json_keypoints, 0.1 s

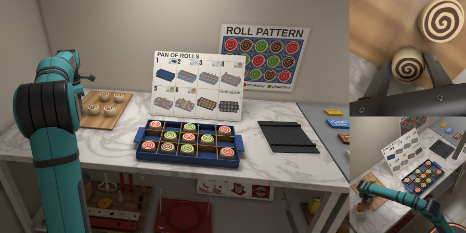R 806 291 40, 0 0 -100, -74 -67 0, 55. Base. Camera -149 -205 599, 85 4 -52, 6 -100 2
{"arm": {"points": [805.5, 290.6, 159.9, 833.8, 315.8, 39.9, 777.7, 265.3, 39.8]}, "base": [0.0, 0.0, 0.000]}

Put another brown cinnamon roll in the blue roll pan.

{"arm": {"points": [805.8, 290.9, 159.3, 832.8, 315.0, 39.3, 779.0, 266.5, 39.3]}, "base": [0.0, -0.1, 0.000]}
